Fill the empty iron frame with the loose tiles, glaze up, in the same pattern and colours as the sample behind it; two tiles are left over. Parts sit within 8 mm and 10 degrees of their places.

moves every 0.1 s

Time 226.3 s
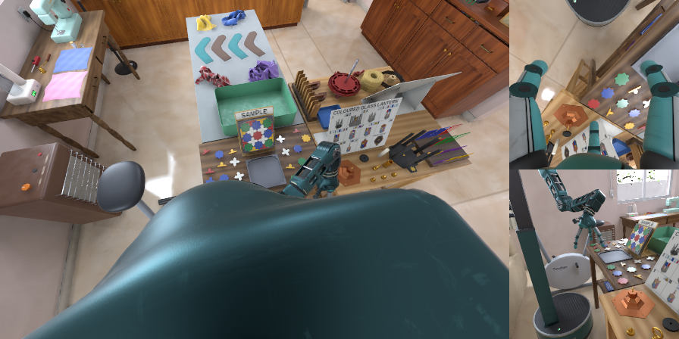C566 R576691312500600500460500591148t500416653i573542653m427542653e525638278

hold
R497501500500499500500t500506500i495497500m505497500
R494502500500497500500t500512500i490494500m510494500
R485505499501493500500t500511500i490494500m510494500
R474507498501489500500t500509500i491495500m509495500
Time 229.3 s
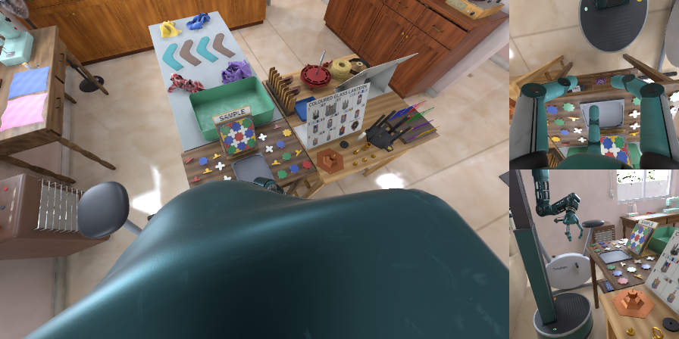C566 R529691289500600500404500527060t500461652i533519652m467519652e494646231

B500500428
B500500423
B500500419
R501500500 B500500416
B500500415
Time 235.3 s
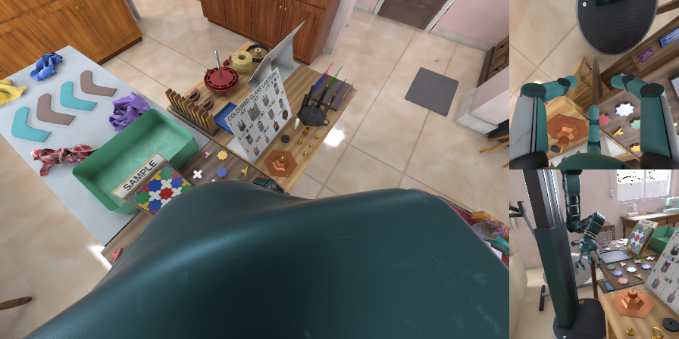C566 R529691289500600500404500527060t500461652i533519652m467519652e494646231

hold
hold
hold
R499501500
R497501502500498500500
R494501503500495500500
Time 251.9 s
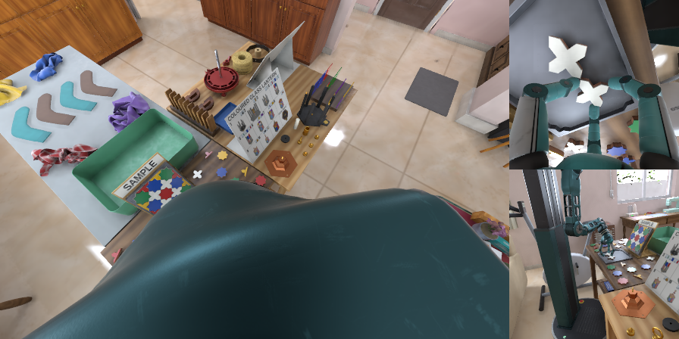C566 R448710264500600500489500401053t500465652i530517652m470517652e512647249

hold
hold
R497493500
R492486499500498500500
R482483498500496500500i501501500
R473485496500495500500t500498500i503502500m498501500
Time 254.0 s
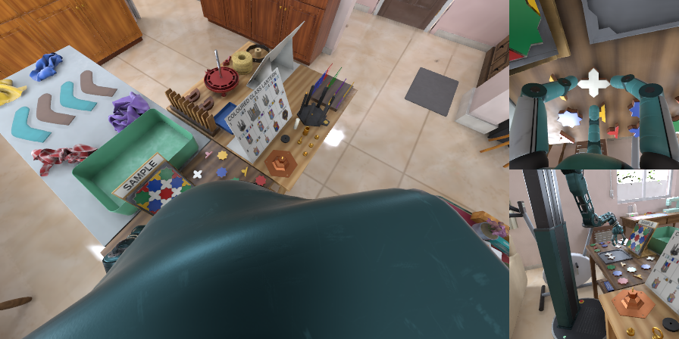C566 R398706257501600500523500403059t500462652i533519653m467519652e468642246

R500507500
R500513499i499499500
R500514499t500504499i495497499m505497499
R500511500t500502500i498499500m502499500
R500508500t500502499i497498499m503498499
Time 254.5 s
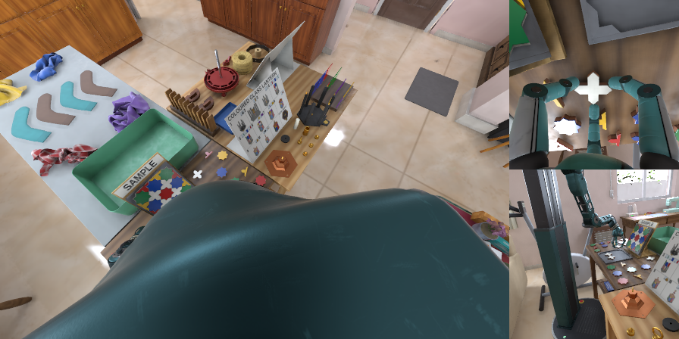C566 R398711257501600500523500403053t500464652i530517652m469518652e467642246

Rt500506499i493496498m507496498
R500501500t500501500i498499500m502499500
Rt500504500i495497499m505497499
Rt500507498i491495497m509495497
Rt500510497i487493495m513493496
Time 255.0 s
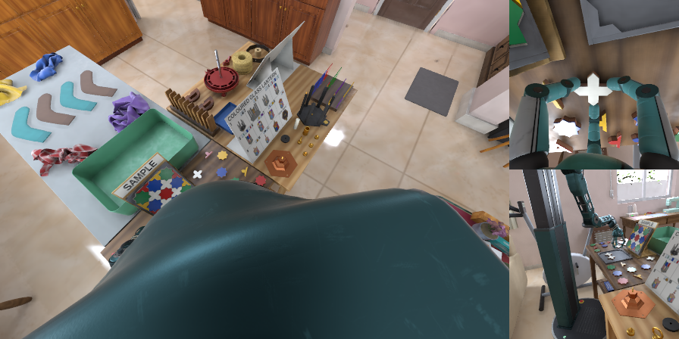C566 R398712257500600500523500403048t500467652i527516652m471516652e467642246

hold
Rm512493496
Ri489494496
hold
R500498500
R500495500
R502490501
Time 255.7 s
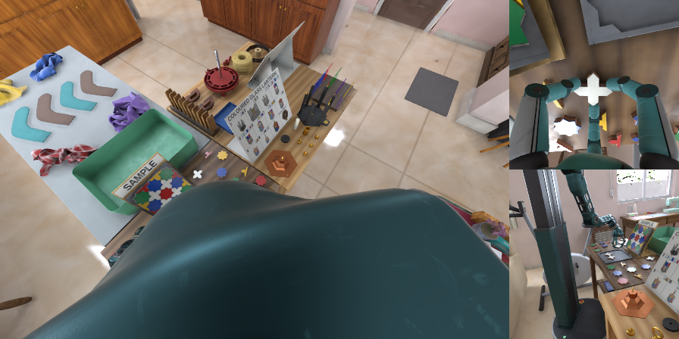C566 R398711257500600500523500403047t500467652i527515651m472516652e467642246

R505486502500499500500
R512484506500498500500
R521484509500497500500
R532487514500496500500
R541490518500494500500
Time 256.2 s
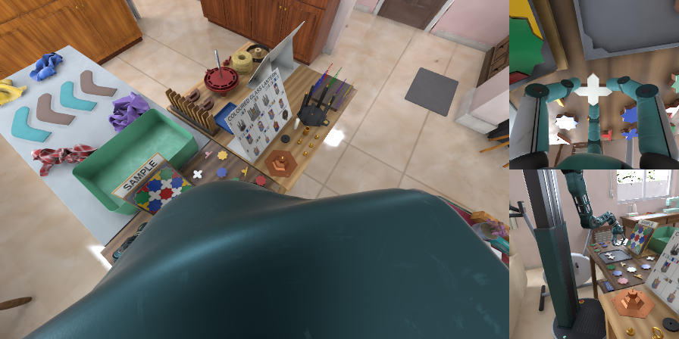C566 R406703260500600500527500404047t500467652i527515651m472516652e477645247

R546494521500493500500
R548498521500493500500
R543501519500494500500
R536503516500495500500
R526504511500496500500
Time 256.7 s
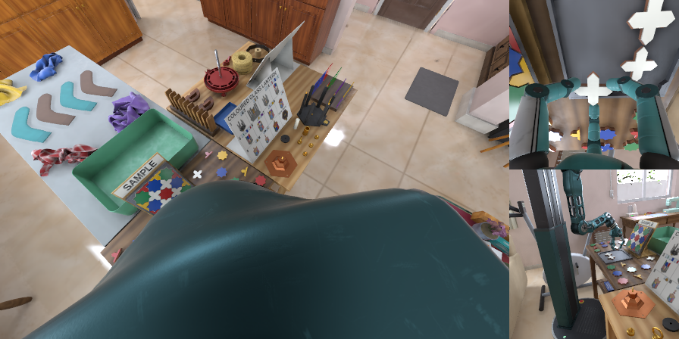C566 R428702270500600499538500408047t500467652i527515651m472516652e501648248

R518503508
R510502505501499499500
R505501502
R502501501
hold
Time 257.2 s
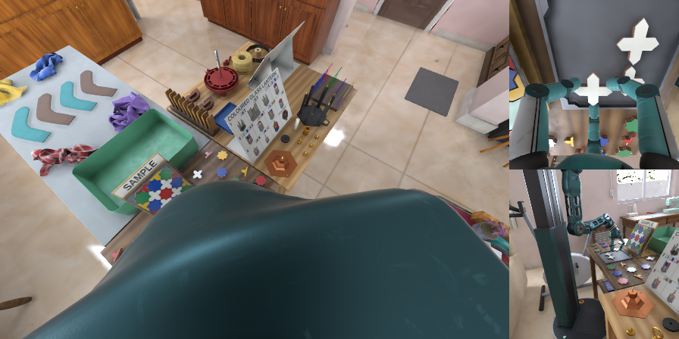C566 R434703273500600500540500408047t500467652i527515651m472516652e506648248

hold
hold
R500505500
R500510499
R501512499500499500500
R501512500
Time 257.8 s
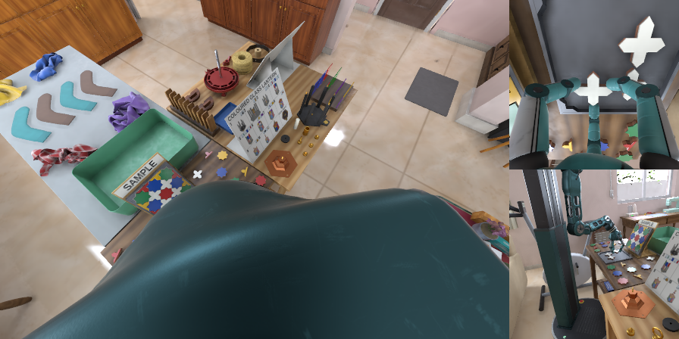C566 R434707273501600500541500409047t500467652i527515651m472516652e506648248

R501510500
R500507500
R500503500500500501500
R500501500t500507498i492496498m509494497
R500500500t500502499i497499499m503498499
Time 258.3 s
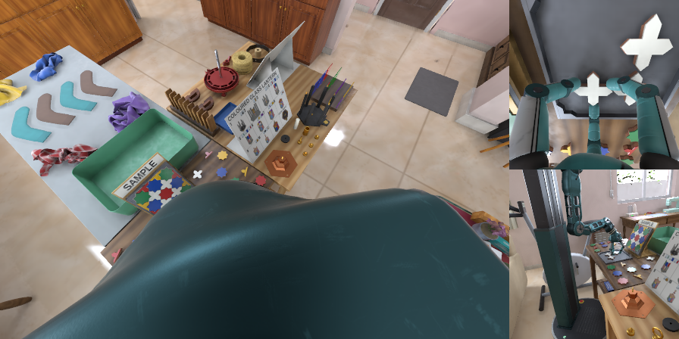C566 R434710273500600500541500409048t500467652i527516652m472516652e507648247

Rt500499500i501500500m499500500
Rt500499500m499501500
R500500500t500498500i501501500m499501500
Ri501501500m499501500
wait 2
Ri502501500
Rt500499500i503502500m499501500
Rt500499501
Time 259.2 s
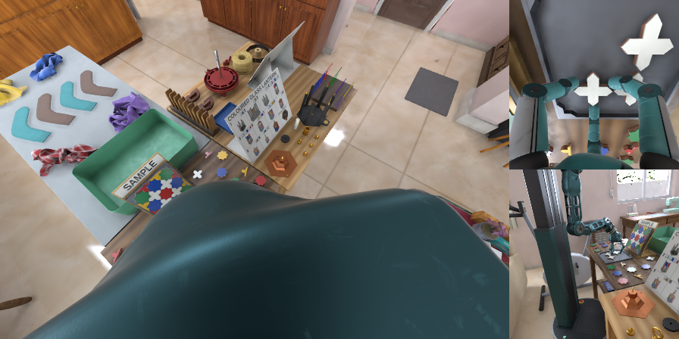C566 R434710273500600500541500409054t500464652i530517652m469518652e507648247

R500499500i502501501
R498493497
R495486492500501500500m499500501
R490483484
R484485475500502499500t500499500i501500500m499501501
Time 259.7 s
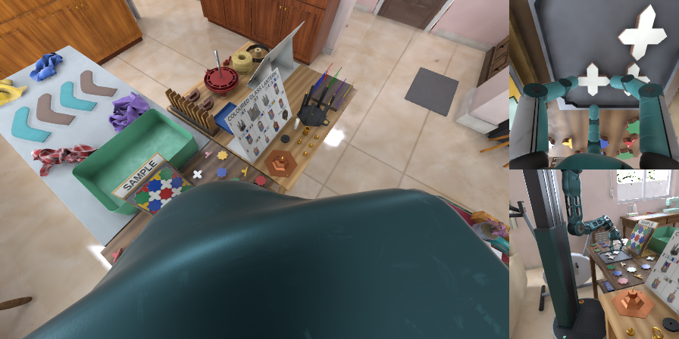C566 R432705269499600500540501408058t500463653i532519653m468519653e505648248

R477489465499503499500
R472492456499503500500
R469496450500504500500t500499500
R467498447500504500500
R467501448499504500500
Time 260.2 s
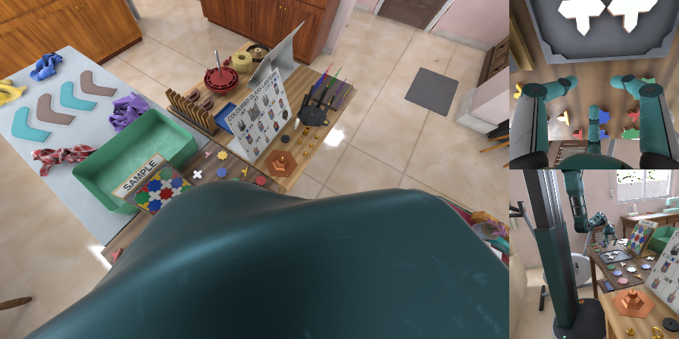C566 R418702247500600501534501406059t500462653i533519653m467519653e488647246

R471503453499504500500
R476506462
R481507470499502500500
R487506479
R491505486499501500500
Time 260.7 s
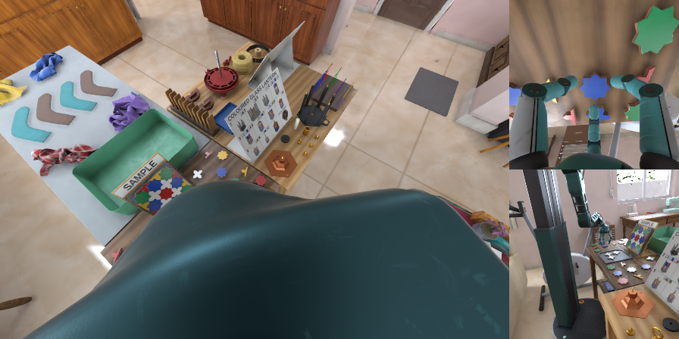C566 R407704228500600500530500404059t500462653i533519653m467519653e473643237

R495504493
R498502497
hold
hold
hold
R500506500
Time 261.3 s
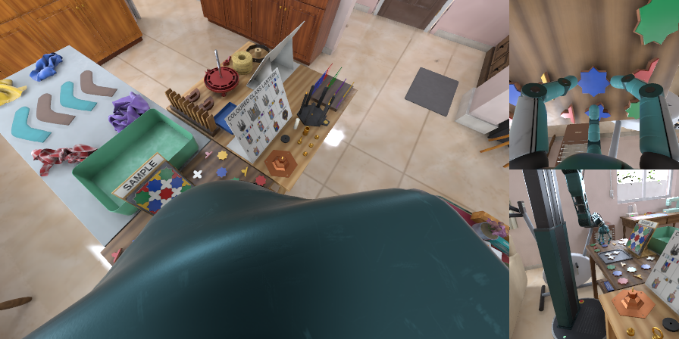C566 R405706226500600500529500404059t500462653i533519653m467519653e471642236

R500513500t500501499i499499499m502499499
R501515500t500502500i499499500m501499500
R501512500t500503500i497499500m503499500
R500507500t500503499i496498499m504498499
R500503500t500502500i498499500m501499500
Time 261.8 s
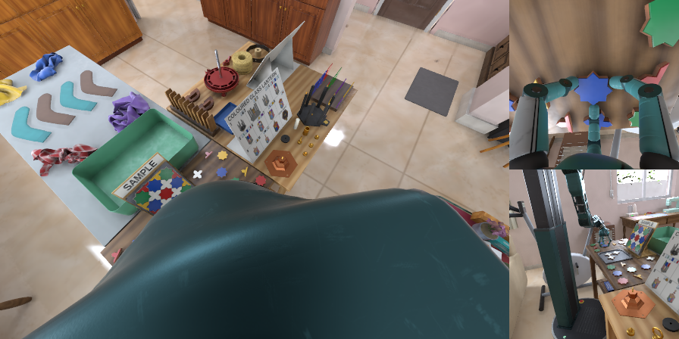C566 R406711226500600500529500404054t500464652i531518652m469518653e470642236

Rt500501500
hold
Rt500504500i496498500m504497500
Rt500505500
Rt500499500i496498500m505497500
Rt500503499i495497498m505497498
Rt500508497i490494496m510494496
Rt500513496i486492494m514492494
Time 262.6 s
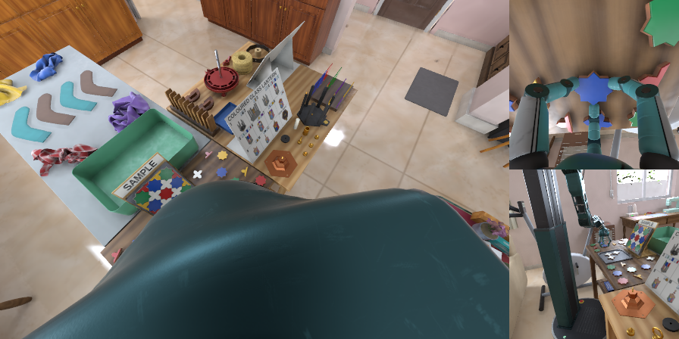C566 R405711226500600500529500404049t500466652i528516652m472516653e470642236

Ri487492495
hold
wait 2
R500498500
R500495500
R501490501
